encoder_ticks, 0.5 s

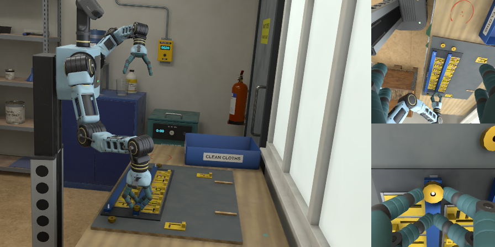R joints 11 17 49 82 5 -106 139, 332 -551 52, 0 9 -100, -99 16 2, 18, tips 18 -17 130, 19 18 131, -19 5 127, -19 -5 127. L joints 149 66 -114 133 -44 80 64, 302 140 444, -1 -34 -94, 100 0 -1, 112, tips 19 66 131, 19 -66 131, -19 -66 131, -19 66 131. Torso joints 846. Base. Camera 330 -1801 652, 12 97 -23, 99 -10 7
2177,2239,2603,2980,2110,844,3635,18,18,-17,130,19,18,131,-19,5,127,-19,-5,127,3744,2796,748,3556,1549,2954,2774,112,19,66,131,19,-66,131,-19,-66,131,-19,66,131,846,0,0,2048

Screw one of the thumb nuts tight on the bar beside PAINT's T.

2186,2234,2612,2976,2098,847,3664,3,18,5,120,19,-16,111,-19,-15,113,-19,16,113,3744,2795,748,3555,1550,2954,2774,112,19,66,131,19,-66,131,-19,-66,131,-19,66,131,846,0,0,2048
